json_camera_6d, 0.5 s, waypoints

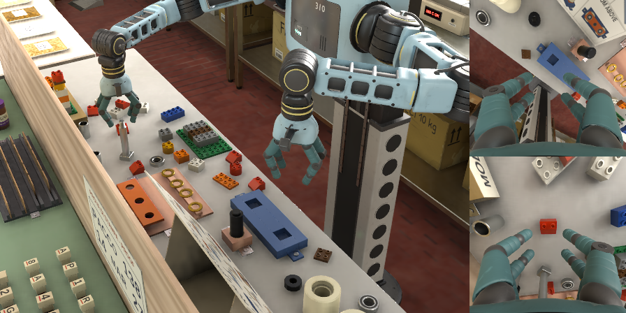R -318 -110 1646, 2 82 57, 94 -20 26, 44, tips 19 -30 131, 19 30 131, -19 30 131, -19 -31 131. L 120 28 1193, 2 82 57, -94 -19 30, 44, tips 19 30 131, 19 -30 131, -19 -30 131, -19 30 131. Base. Camera 899, -2 -82 -57
{"right": {"position": [-0.318, -0.110, 1.646], "rotation": [-0.331, -0.533, 0.779, 0.944, -0.203, 0.261], "gripper": 0.044, "thumb": [0.019, -0.030, 0.131], "index": [0.019, 0.030, 0.131], "middle": [-0.019, 0.030, 0.131], "ring": [-0.019, -0.031, 0.131]}, "left": {"position": [0.120, 0.028, 1.193], "rotation": [-0.349, 0.542, -0.764, -0.937, -0.185, 0.296], "gripper": 0.044, "thumb": [0.019, 0.030, 0.131], "index": [0.019, -0.030, 0.131], "middle": [-0.019, -0.030, 0.131], "ring": [-0.019, 0.030, 0.131]}, "base": [0.000, 0.000, 0.000]}

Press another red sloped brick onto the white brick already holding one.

{"right": {"position": [-0.321, -0.084, 1.666], "rotation": [-0.332, -0.526, 0.783, 0.943, -0.206, 0.261], "gripper": 0.042, "thumb": [0.019, -0.027, 0.131], "index": [0.019, 0.028, 0.131], "middle": [-0.019, 0.027, 0.131], "ring": [-0.019, -0.028, 0.131]}, "left": {"position": [0.120, 0.028, 1.193], "rotation": [-0.348, 0.541, -0.765, -0.937, -0.179, 0.300], "gripper": 0.044, "thumb": [0.019, 0.030, 0.131], "index": [0.019, -0.029, 0.131], "middle": [-0.019, -0.029, 0.131], "ring": [-0.019, 0.029, 0.131]}, "base": [0.001, 0.001, -0.001]}
